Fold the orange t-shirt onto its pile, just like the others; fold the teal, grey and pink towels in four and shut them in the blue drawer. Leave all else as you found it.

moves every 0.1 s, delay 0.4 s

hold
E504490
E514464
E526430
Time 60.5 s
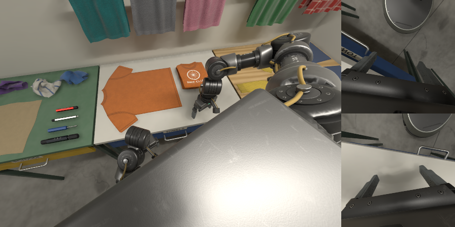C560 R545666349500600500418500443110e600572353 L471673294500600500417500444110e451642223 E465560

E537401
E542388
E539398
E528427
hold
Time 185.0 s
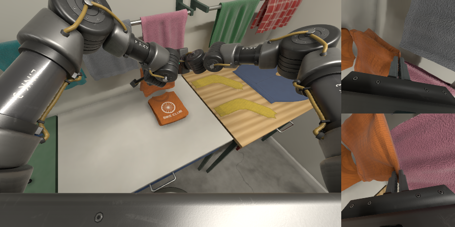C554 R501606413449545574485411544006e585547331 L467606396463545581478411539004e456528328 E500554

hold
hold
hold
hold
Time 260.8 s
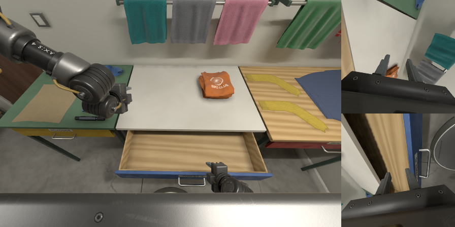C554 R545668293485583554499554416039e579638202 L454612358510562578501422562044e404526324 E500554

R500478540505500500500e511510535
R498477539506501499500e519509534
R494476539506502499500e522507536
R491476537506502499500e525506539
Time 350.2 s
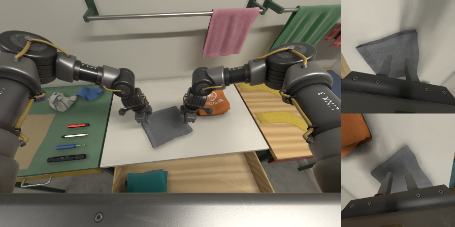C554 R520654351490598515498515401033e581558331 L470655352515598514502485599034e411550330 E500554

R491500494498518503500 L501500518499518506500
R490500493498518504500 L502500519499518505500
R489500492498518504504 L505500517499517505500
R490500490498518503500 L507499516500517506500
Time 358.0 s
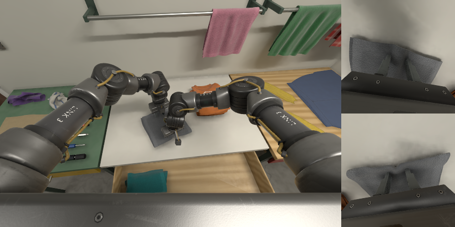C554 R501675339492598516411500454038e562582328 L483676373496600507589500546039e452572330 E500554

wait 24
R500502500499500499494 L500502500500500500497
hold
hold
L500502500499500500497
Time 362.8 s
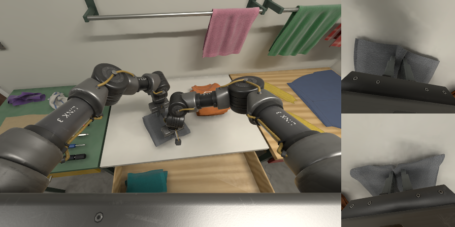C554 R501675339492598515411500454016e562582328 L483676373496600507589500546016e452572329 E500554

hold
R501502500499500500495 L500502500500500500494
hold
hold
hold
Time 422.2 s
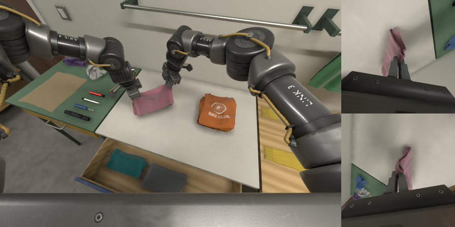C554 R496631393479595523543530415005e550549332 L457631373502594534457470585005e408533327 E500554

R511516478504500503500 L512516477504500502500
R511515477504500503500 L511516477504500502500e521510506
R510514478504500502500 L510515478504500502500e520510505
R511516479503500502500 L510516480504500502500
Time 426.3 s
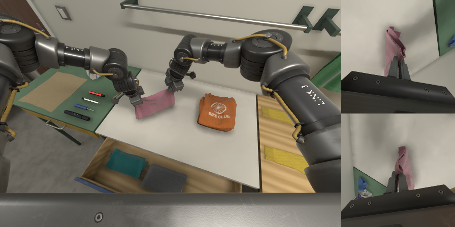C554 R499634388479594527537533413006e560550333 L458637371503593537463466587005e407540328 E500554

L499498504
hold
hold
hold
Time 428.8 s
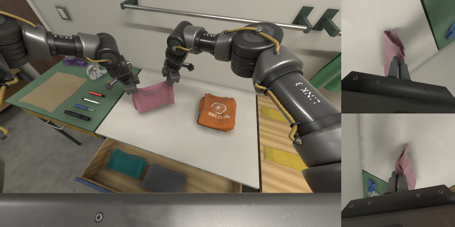C554 R497626394482594529527533410006e553547332 L455630380507593535473468591005e404536327 E500554

hold
hold
R501500499 L501499500
hold
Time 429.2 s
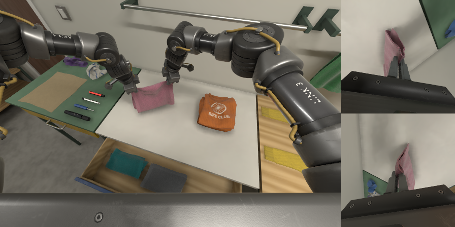C554 R497626393482594529526533409006e553547332 L454629381507593536474467591005e404535326 E500554

hold
R500500500
hold
hold
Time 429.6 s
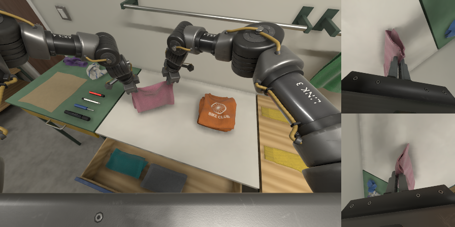C554 R497626393482594529526533409006e553547332 L455629381507593536474467591005e404535326 E500554

hold
hold
R501504499499503500500 L500506504499503500500
R502508498498505499500 L500511507498506499500
R502511496497507499500 L500515507497507499500
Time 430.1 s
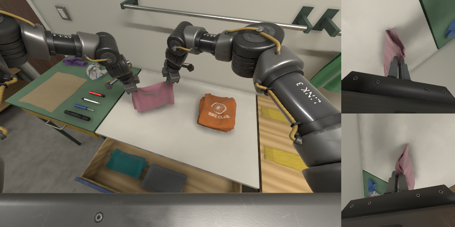C554 R497626393482594529526533409006e553547332 L455629381507593536474467591005e404535326 E500554

R501511495498507499500 L499514504498506499500
R502510492499505500500 L501513498499505500500
R503510489501503500500 L502511494501504500500
R505510486502502501500 L504510489502503500500
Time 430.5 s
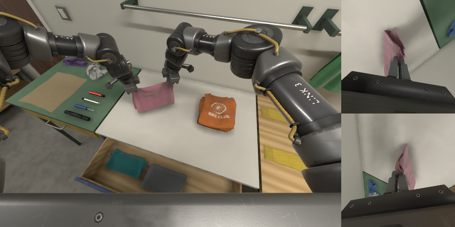C554 R498628393483594529523532408006e552548332 L455631382508593535477468592005e404537327 E500554

R505511484502502501500 L504510487502502500500
R505511485502502501500e517504502 L504510486502502501500
R503512485503501500500e513504501 L504510487503501501500
R503513485503501500500e515505500 L503511486503501501500
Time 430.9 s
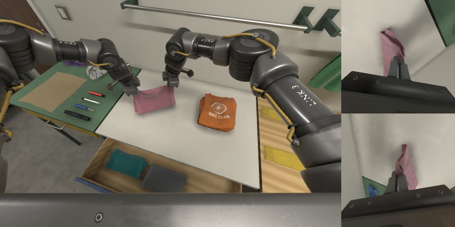C554 R499632390486595528517530406006e554550332 L455636382511594533483469594005e404541327 E500554

R505513484503501501500 L503511485503500500500
R505513484503501501500 L504511484503501500500
R505513484503500501500 L505511484504501501500
R504513484503500500500 L505511484503501501500e502506501
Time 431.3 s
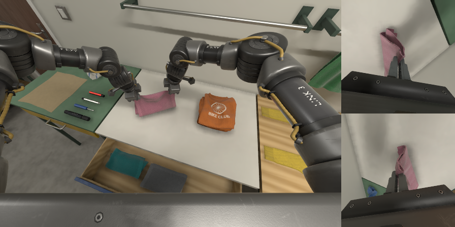C554 R500637384486594532515534407005e560552333 L456640377511593535486466593005e403543327 E500554

R505514484503500500500 L504512484503500501500e504506502
R504515484504500500500 L504512485503500500500
R504515484504500501500 L504513484503500500500
R504516484503500501500 L504514484503500501500
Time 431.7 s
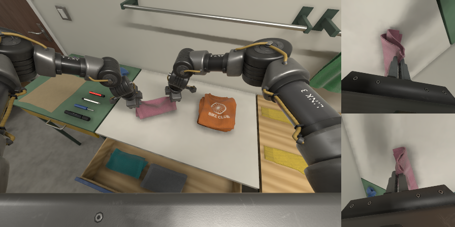C554 R502642378485592536514538408005e565556333 L458645371511591540486462591005e401546327 E500554

R505516484503501501500 L504515484503500501500
R504517485503500500500 L505515485504501501500e500520500
R504517484503500500500 L505515484e498523498
R504517485503500500500 L504515484503500500500e498523498
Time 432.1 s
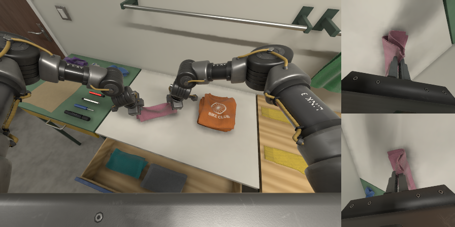C554 R503648372485590540514542410005e569560332 L459650365511590543487458590005e402550327 E500554

R505517485503500501500 L504515486503500500500
R503511490 L503510490
R502505496
hold
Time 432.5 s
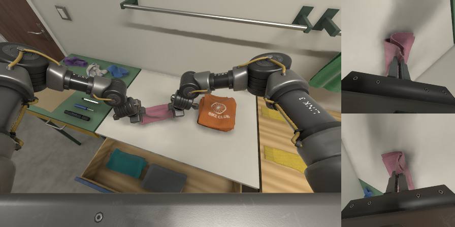C554 R505654366484589544513546412005e572565332 L461656359510588547488455588005e403557327 E500554

hold
hold
L500500500501500500500
hold
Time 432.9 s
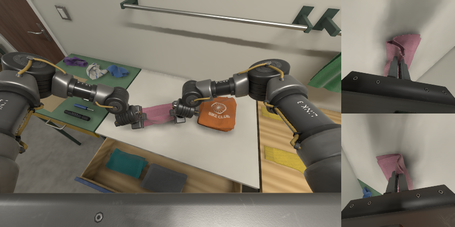C554 R506659362484587546513548413006e574569331 L462660355510587549488452587005e403562327 E500554

R501503496 L501504495501499500500
R503510490502499500500e501504499 L503509488501499500500
R504516484e503509498 L504514482502499501500
R504517483503498500500 L505515480503499501500
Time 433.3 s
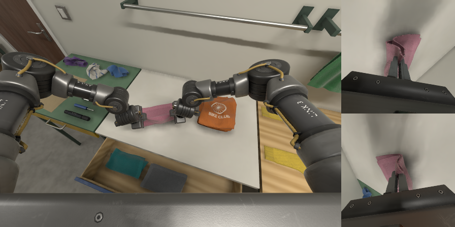C554 R507659362484587546513548413006e574569331 L462660355510587549488452587005e403562327 E500554

R504516484503498501500 L505514481503498501500
R505515485 L505514482503498501500
R505512486502499500500 L504512484502498500500
R503511487501499500500 L503511485
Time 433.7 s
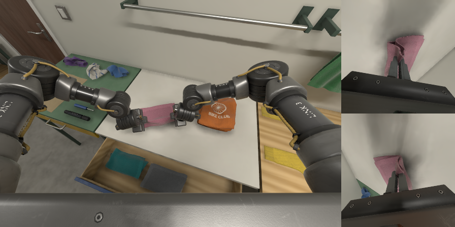C554 R507662358483587547514549414005e574571330 L463663351510586550487451586005e405565327 E500554

R502509488501499500500 L503509487e508510499
R502509489500499500500 L503508488501499500500e511508501
R503506491 L503506491e508508500
R502503496 L502503495e504505500
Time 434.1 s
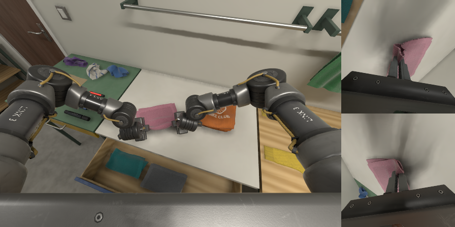C554 R509669352482585549515552416005e576576329 L465668344507584553485448584005e409572327 E500554

hold
hold
hold
hold
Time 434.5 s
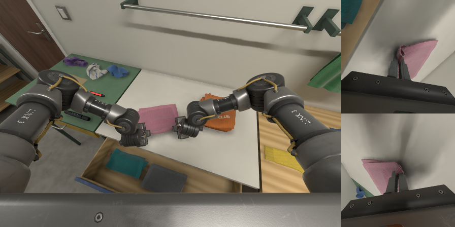C554 R510672348481585549516552416006e578579328 L466672339507584554484448584005e412576327 E500554

R500499502500500500510 L499500502499500500510
R499498504499500500517 L499499505499500500517
R499497505 L499498505499500500500
R499496504498500500500 L499496503498500500511
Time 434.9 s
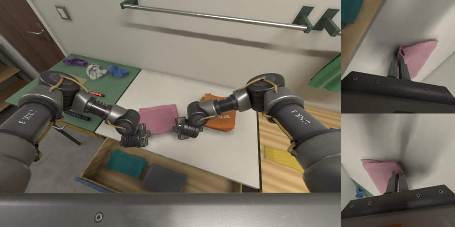C554 R510672348481585549516552416006e578579328 L466672339507584554484448584005e413576327 E500554

R501494500495500499500 L499493500495500499500
R501489498492500498500 L501488498492500498500
R501482495490500498500 L502482495490500498500
R501478494490500498500 L501478494490500498500
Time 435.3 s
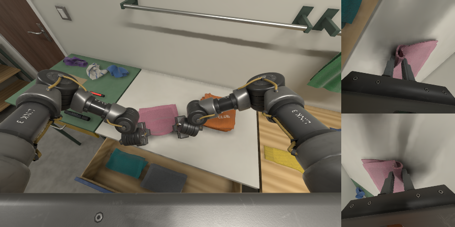C554 R510672349481586548516551416023e577579328 L466672340507584553484448584019e411575327 E500554

R501484495493500498500 L501484495493500499500
hold
L501500499499500500500
L500500500
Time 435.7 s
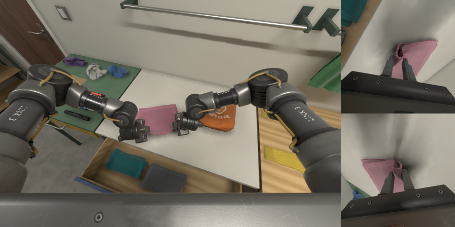C554 R510667349483590540517543411023e577574329 L466667340509589545483457589023e409570327 E500554

hold
hold
R499494496498507501504e495494502 L497494511498507501503
R498488492496514502507 L494489522496514503506
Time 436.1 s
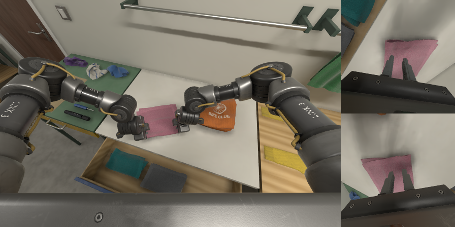C554 R510663347484593535518537409023e576571330 L466663339509592539483463591023e408566328 E500554

R497485491494518502500 L492485530495518504500e484475498
R497487491494518501500 L493486527495518504500e490478499
R497488491494519502500 L495487526495518503500e496480499
R497489491494519502504 L497489524495518503505
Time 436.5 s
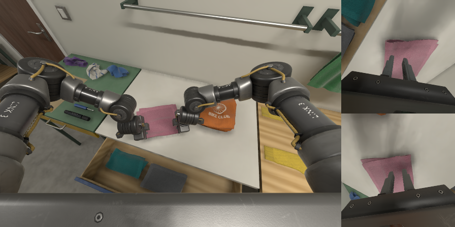C554 R510663347485593534515536408023e576570330 L466663339510592538485464592023e407565328 E500554

R496490492494519502500e487488503 L497490524495518504500
R496492493494518501503e484485503 L499491523495517504500
R496493494494518501500e484486502 L500492521494518504500
R496494495494518502500e488489501 L501494520494518504504
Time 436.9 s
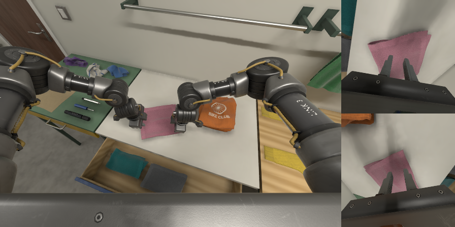C554 R509658343490595530491529405030e571567331 L464658350514595528510470595029e403557327 E500554

R496496496494518502500e491491501 L503496519495518504500
R496498496495518502504e489494500 L505498518496517504500
R494499498496518502500e491498500 L507499518497518504500
R492500500498518503500e493500500 L508500517499518504505
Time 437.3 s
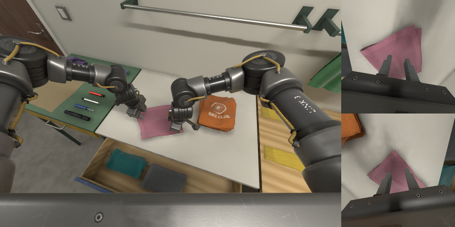C554 R507654340495597524466521408036e566563332 L463654360514597518534478592034e406551328 E500554

R488501502498518504500 L511501517501518505500
R484502503499518504505 L514502517502517505500
R482503504499518504500 L517503517501518505500
R481504505499518503500 L518504516501518505504e534511504
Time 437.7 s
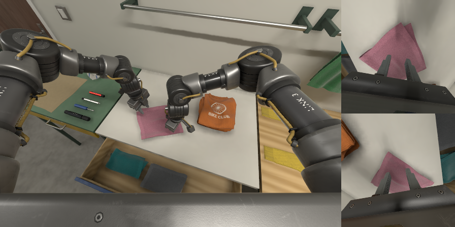C554 R505653339497598518444514418040e562560332 L464653367512599508556486582038e415549331 E500554

R480505505499518503500 L518505514501518505500e533513501
R480505505499518504504 L517506512501517505500e531516499
R482506504499518504500 L516506511502518505500e531514500
R485507504499518504500 L514507509501518505504e529515497
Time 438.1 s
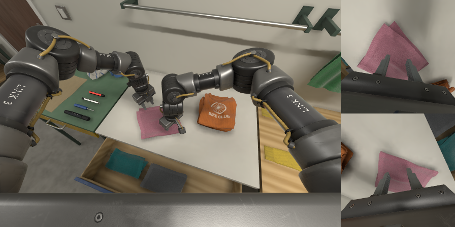C554 R500653340497598517425509435045e557562332 L469653374508599506575490565043e427549333 E500554

R489508503500518503500 L510508506501518505500
R492509502500517503500 L507509504501516505500
R496513500500511502500 L503514502501511503500e512515497
R499519501500504501503 L500520500e506522497
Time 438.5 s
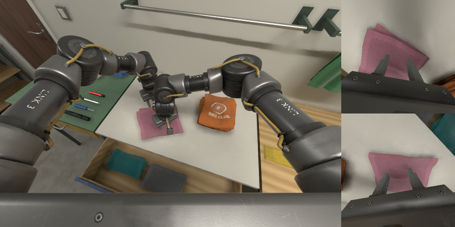C554 R493656342496599516412505453049e551566331 L476656378503600506588494547047e440555333 E500554

R500527500 L499527500e506528495
R500530500 L500529500e510528494
R500521499 L500521500
hold
